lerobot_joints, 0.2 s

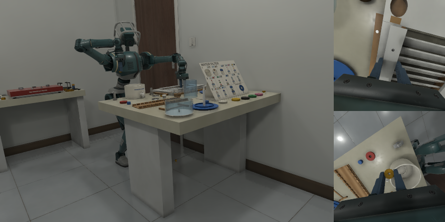R joints -5 118 22 121 -58 89 -28, 329 -330 983, 0 1 -100, -91 42 0, 24. L joints 93 30 -101 78 94 -81 128, 546 167 793, 1 0 -100, -99 15 -1, 35. Torso joints 261. Base. Camera 1826 -1471 1055, -66 72 -22, 75 66 -6
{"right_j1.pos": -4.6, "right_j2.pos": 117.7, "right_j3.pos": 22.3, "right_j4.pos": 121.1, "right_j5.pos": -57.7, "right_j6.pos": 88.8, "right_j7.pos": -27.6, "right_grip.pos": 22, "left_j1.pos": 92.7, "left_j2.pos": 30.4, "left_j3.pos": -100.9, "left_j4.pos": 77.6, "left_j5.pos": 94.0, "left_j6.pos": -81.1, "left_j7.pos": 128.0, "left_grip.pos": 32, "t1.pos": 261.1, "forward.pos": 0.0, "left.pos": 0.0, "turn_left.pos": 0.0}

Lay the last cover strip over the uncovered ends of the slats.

{"right_j1.pos": -4.6, "right_j2.pos": 117.7, "right_j3.pos": 22.3, "right_j4.pos": 121.1, "right_j5.pos": -57.7, "right_j6.pos": 88.9, "right_j7.pos": -27.6, "right_grip.pos": 0, "left_j1.pos": 92.6, "left_j2.pos": 30.3, "left_j3.pos": -101.0, "left_j4.pos": 77.6, "left_j5.pos": 93.9, "left_j6.pos": -81.0, "left_j7.pos": 128.0, "left_grip.pos": 23, "t1.pos": 261.1, "forward.pos": 0.0, "left.pos": 0.0, "turn_left.pos": 0.0}
